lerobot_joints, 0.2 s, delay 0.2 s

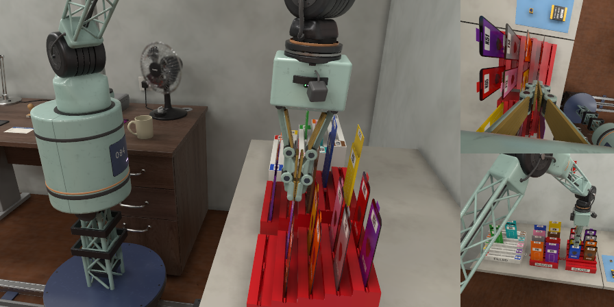R joints 35 44 83 -2 55 56, 743 -506 193, -5 0 -100, -100 -1 5, 0. Torso joints 162. Base. Camera 731 -1137 535, -16 90 -40, 99 17 0
{"j1.pos": 34.8, "j2.pos": 43.9, "j3.pos": 83.0, "j4.pos": -1.8, "j5.pos": 55.2, "j6.pos": 55.8, "grip.pos": 0, "t1.pos": 162.4, "forward.pos": 0.0, "left.pos": 0.0, "turn_left.pos": 0.0}

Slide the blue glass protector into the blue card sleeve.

{"j1.pos": 34.5, "j2.pos": 40.3, "j3.pos": 78.5, "j4.pos": -1.6, "j5.pos": 63.2, "j6.pos": 55.8, "grip.pos": 0, "t1.pos": 162.6, "forward.pos": 0.0, "left.pos": 0.0, "turn_left.pos": 0.0}
